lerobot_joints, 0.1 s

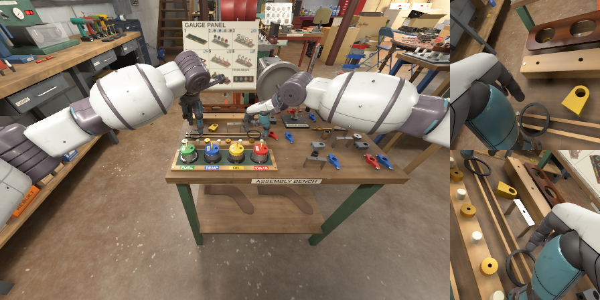R joints 121 47 -89 97 79 -50 11, 832 -127 20, 1 0 -100, 74 67 1, 45, tips 21 13 153, 21 103 155, 8 54 93. L joints 110 34 -69 98 48 -104 88, 832 125 57, -11 -8 -99, -81 -57 13, 45, tips 21 -13 153, 22 -103 155, 9 -54 92. Torso joints 274. Base. Head 0 43. Camera 262 0 448, 73 0 -68, 0 -100 0
{"right_j1.pos": 120.6, "right_j2.pos": 47.1, "right_j3.pos": -89.1, "right_j4.pos": 97.4, "right_j5.pos": 78.8, "right_j6.pos": -50.2, "right_j7.pos": 10.6, "right_grip.pos": 38, "right_thumb_x.pos": 21.2, "right_thumb_y.pos": 12.8, "right_thumb_z.pos": 153.1, "right_index_x.pos": 21.1, "right_index_y.pos": 103.0, "right_index_z.pos": 154.6, "right_middle_x.pos": 8.4, "right_middle_y.pos": 53.9, "right_middle_z.pos": 93.4, "left_j1.pos": 110.5, "left_j2.pos": 33.8, "left_j3.pos": -69.1, "left_j4.pos": 97.7, "left_j5.pos": 47.9, "left_j6.pos": -104.0, "left_j7.pos": 87.9, "left_grip.pos": 38, "left_thumb_x.pos": 21.3, "left_thumb_y.pos": -13.2, "left_thumb_z.pos": 153.0, "left_index_x.pos": 21.9, "left_index_y.pos": -103.0, "left_index_z.pos": 154.5, "left_middle_x.pos": 8.7, "left_middle_y.pos": -54.2, "left_middle_z.pos": 92.4, "t1.pos": 273.8, "forward.pos": 0.0, "left.pos": 0.0, "turn_left.pos": 0.0, "pan.pos": 0.1, "tilt.pos": 43.0}

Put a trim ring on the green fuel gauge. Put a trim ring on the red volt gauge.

{"right_j1.pos": 120.5, "right_j2.pos": 47.1, "right_j3.pos": -89.1, "right_j4.pos": 97.5, "right_j5.pos": 78.6, "right_j6.pos": -50.0, "right_j7.pos": 10.7, "right_grip.pos": 38, "right_thumb_x.pos": 21.3, "right_thumb_y.pos": 13.0, "right_thumb_z.pos": 153.1, "right_index_x.pos": 21.2, "right_index_y.pos": 103.2, "right_index_z.pos": 154.6, "right_middle_x.pos": 8.4, "right_middle_y.pos": 54.0, "right_middle_z.pos": 93.5, "left_j1.pos": 110.8, "left_j2.pos": 32.2, "left_j3.pos": -70.9, "left_j4.pos": 98.7, "left_j5.pos": 42.7, "left_j6.pos": -108.5, "left_j7.pos": 94.8, "left_grip.pos": 38, "left_thumb_x.pos": 21.4, "left_thumb_y.pos": -12.9, "left_thumb_z.pos": 153.0, "left_index_x.pos": 22.0, "left_index_y.pos": -102.5, "left_index_z.pos": 154.6, "left_middle_x.pos": 8.8, "left_middle_y.pos": -54.2, "left_middle_z.pos": 92.6, "t1.pos": 273.7, "forward.pos": 0.2, "left.pos": -0.2, "turn_left.pos": 0.0, "pan.pos": 0.1, "tilt.pos": 43.0}
